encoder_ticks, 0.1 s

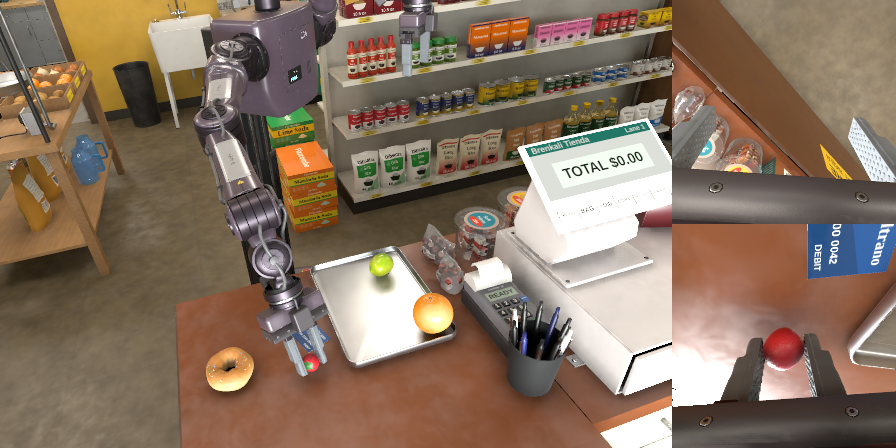R joints 70 60 -69 24 -58 -1 75, 554 -716 31, 38 -18 -91, 43 90 0, 32. L joints 154 -14 -144 73 -23 77 -164, 509 -61 370, 0 0 -100, 0 100 0, 110. Torso joints 805. Camera 900 -1173 698, -42 72 -55, 88 46 -8
2839,2729,1268,2316,1392,2037,2900,32,3797,1889,413,2875,1787,2924,181,110,805

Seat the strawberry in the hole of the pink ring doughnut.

2843,2807,1293,2421,1350,2011,2923,31,3799,1890,414,2877,1787,2924,181,110,805
